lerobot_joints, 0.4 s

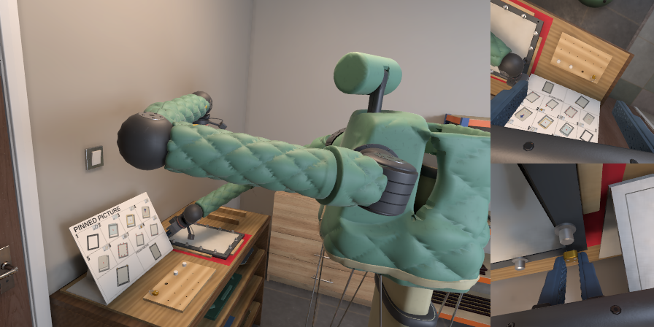R joints 55 51 -84 97 16 -57 83, 860 -337 50, 70 -14 -70, 20 98 0, 17. L joints 99 21 -85 110 -79 95 -90, 634 -97 510, 0 0 -100, 0 100 0, 110. Torso joints 857. Base. Camera 317 983 794, 13 -96 -25, -99 -15 6
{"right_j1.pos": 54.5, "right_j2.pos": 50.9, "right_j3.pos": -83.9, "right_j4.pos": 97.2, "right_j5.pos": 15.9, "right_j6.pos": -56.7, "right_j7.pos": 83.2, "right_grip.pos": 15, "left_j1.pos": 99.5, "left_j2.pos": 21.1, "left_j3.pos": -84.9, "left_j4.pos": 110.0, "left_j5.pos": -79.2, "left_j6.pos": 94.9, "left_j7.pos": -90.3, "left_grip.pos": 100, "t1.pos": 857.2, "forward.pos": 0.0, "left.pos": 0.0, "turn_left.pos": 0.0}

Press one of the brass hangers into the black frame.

{"right_j1.pos": 54.4, "right_j2.pos": 50.8, "right_j3.pos": -83.9, "right_j4.pos": 96.9, "right_j5.pos": 16.4, "right_j6.pos": -56.3, "right_j7.pos": 82.9, "right_grip.pos": 26, "left_j1.pos": 99.5, "left_j2.pos": 21.1, "left_j3.pos": -84.9, "left_j4.pos": 110.0, "left_j5.pos": -79.2, "left_j6.pos": 94.9, "left_j7.pos": -90.3, "left_grip.pos": 100, "t1.pos": 857.2, "forward.pos": 0.0, "left.pos": 0.0, "turn_left.pos": 0.0}
